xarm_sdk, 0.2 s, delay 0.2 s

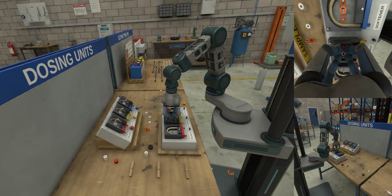R 412 87 111, -1 0 -100, -83 55 1, 8, tips 0 -11 157, 14 0 156, 0 16 156, -14 0 157. Base. Camera 318 803 612, 27 -84 -46, -96 -28 -5
arm.set_servo_cartesian([411.7, 87.4, 110.9, 179.7, -0.1, -123.4])
arm.set_gripper_position(44)
arm.move_thumb(0.0, -11.3, 157.4)
arm.move_index(14.1, 0.0, 156.4)
arm.move_middle(0.0, 16.1, 156.5)
arm.move_ring(-13.9, 0.0, 156.9)
base.move(0.0, 0.0, 0.0)

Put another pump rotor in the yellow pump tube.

arm.set_servo_cartesian([411.8, 87.5, 105.8, 179.7, -0.1, -123.4])
arm.set_gripper_position(0)
arm.move_thumb(0.0, -3.5, 153.3)
arm.move_index(6.6, 0.0, 152.9)
arm.move_middle(-2.0, 4.1, 150.5)
arm.move_ring(-3.7, 0.0, 151.6)
base.move(0.1, 0.0, 0.0)
